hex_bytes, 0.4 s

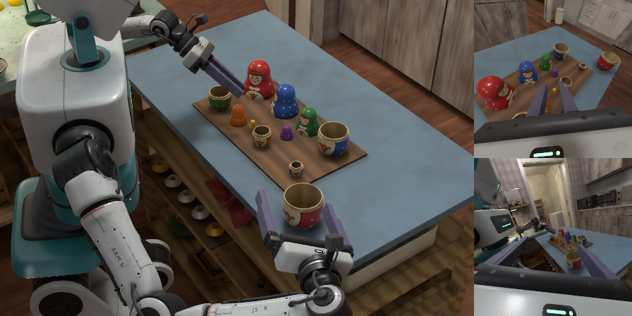R 80 934 950, -15 7 99, 91 39 11, 128. L -28 1087 1544, 73 62 -28, -15 -25 -96, 29. Camera 1214, -2 65 76, 100 3 0

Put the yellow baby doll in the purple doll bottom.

8008008008008008000007E88158E1A0564A700C52
